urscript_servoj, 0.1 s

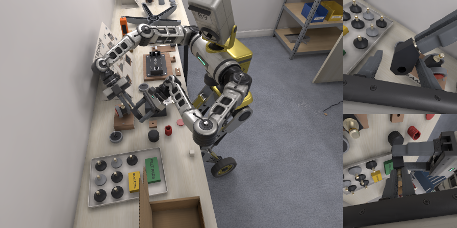R joints 108 0 -117 42 -15 83 -56, 506 80 185, -34 59 -73, -93 -10 35, 9. L joints 90 36 -91 129 33 -95 -81, 481 103 142, 84 5 -54, 10 -99 7, 68. Torso joints 283. Base. Camera 575 766 893, -23 -61 -76, -92 38 -3
servoj([1.8912, -0.0082, -2.0370, 0.7246, -0.2628, 1.4510, -0.9699]) # right
rq_move(233) # right
servoj([1.5730, 0.6312, -1.5809, 2.2573, 0.5674, -1.6621, -1.4160]) # left
rq_move(98) # left
set_torso([0.283])
set_base([0.000, 0.000, 0.0000])

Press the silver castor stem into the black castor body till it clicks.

servoj([1.8897, -0.0116, -2.0361, 0.7183, -0.2632, 1.4568, -0.9735]) # right
rq_move(255) # right
servoj([1.5788, 0.6313, -1.5733, 2.2756, 0.5779, -1.6793, -1.4098]) # left
set_base([0.000, 0.000, -0.0001])
